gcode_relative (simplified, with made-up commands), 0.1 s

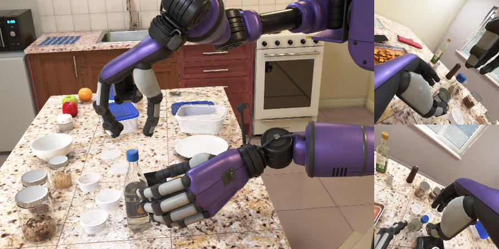R 1019 -390 305, 0 0 -100, 53 -85 0, 57, tips 27 40 217, 41 123 219, 11 125 219, -17 70 116, -37 68 104. L 1002 -338 146, 33 -87 -36, -93 -36 1, 80, tips 26 -29 218, 36 -135 219, 7 -135 219, -22 -135 213, -48 -139 191. Camera 1606 408 740, -64 -65 -41, -70 71 -4

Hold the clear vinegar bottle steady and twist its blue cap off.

T1 G91 G1 X0.6 Y-0.6 Z-2.3 A0.0 B0.0 C0.0 S51.9
T1 M100 (thumb) -0.9 -4.7 0.0
T1 M100 (index) 0.0 -2.3 0.0
T1 M100 (middle) 0.0 -3.0 0.0
T2 G91 G1 X5.5 Y-10.8 Z-5.0 A0.4 B0.2 C-0.4 S76.7
T2 M100 (thumb) 0.1 -4.6 0.0
T2 M100 (index) 0.0 1.5 0.0
